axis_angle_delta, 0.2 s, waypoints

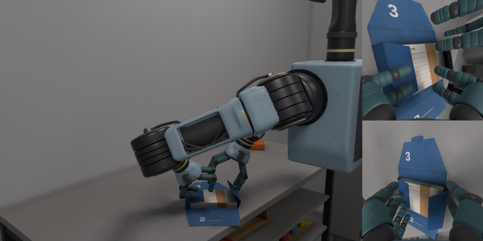R 428 -52 62, 36 30 -88, -62 -63 -47, 92, tips 19 -54 131, 19 54 131, -19 56 131, -19 -54 131. L 429 39 38, -22 -60 -77, -72 -43 55, 36, tips 19 26 110, 19 -26 111, -19 -25 110, -19 26 111. Base. Camera -268 865 496, 68 -70 -20, -72 -70 -1

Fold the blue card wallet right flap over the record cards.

right position: 0.2 0.1 -0.2; rotation: 0.53 -0.66 -0.53 0.3; gripper: 9.2; index: 0.0 0.0 0.0; middle: 0.0 -0.5 0.1; ring: 0.0 0.0 0.0
left position: 0.0 0.0 -0.5; rotation: -0.86 0.51 0.03 0.8; gripper: 3.7; thumb: 0.0 0.0 0.0; index: 0.0 0.1 -0.1; middle: 0.0 -1.5 0.6; ring: 0.0 0.0 0.0
base: 0.0 0.0 0.0
